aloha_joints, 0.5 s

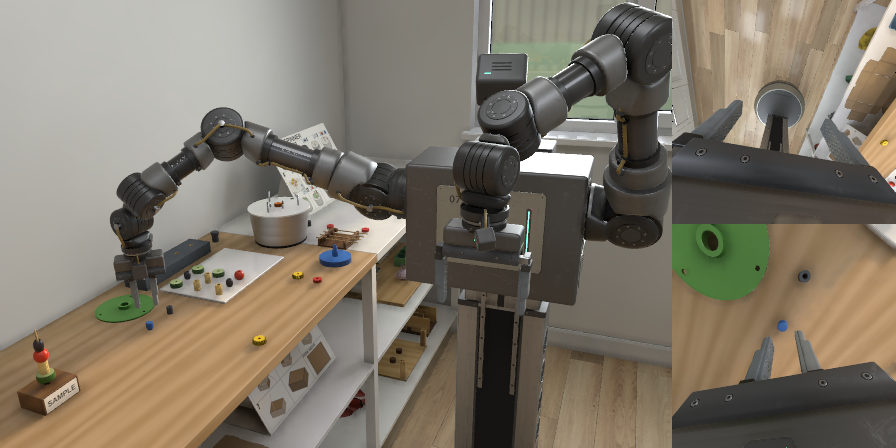R joints -20 115 -25 74 -49 34 45, 310 -775 78, -1 0 -100, -65 76 1, 31. L joints 154 -2 -138 105 -26 52 -162, 454 55 301, 0 0 -100, 0 -100 0, 110. Torso joints 726. Base. Camera 1305 226 743, -84 -41 -34, -42 91 -4
[2.694, -0.026, -2.409, 1.828, -0.455, 0.903, -2.819, 1.00, -0.355, 2.006, -0.440, 1.297, -0.864, 0.601, 0.792, 0.28, 0.726, 0.000, 0.000, 0.000]

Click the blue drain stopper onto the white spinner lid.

[2.693, -0.027, -2.409, 1.827, -0.455, 0.904, -2.819, 1.00, -0.382, 1.977, -0.420, 1.293, -0.844, 0.569, 0.798, 0.28, 0.726, 0.000, 0.000, 0.000]
